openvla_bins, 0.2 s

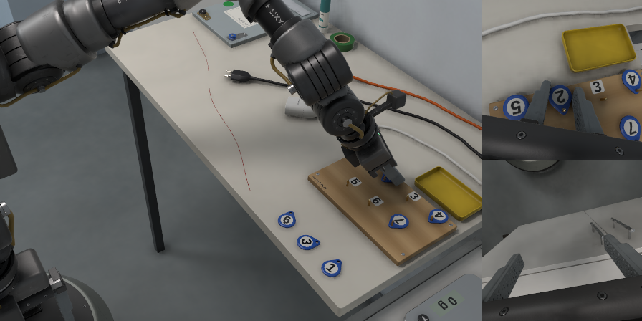R -276 221 697, 1 73 69, 84 -38 39, 110. L 283 19 1033, 61 51 61, 15 68 -72, 31. Camera 755, -1 -73 -69

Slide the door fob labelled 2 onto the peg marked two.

128 128 128 128 128 128 255 128 129 129 128 128 128 0
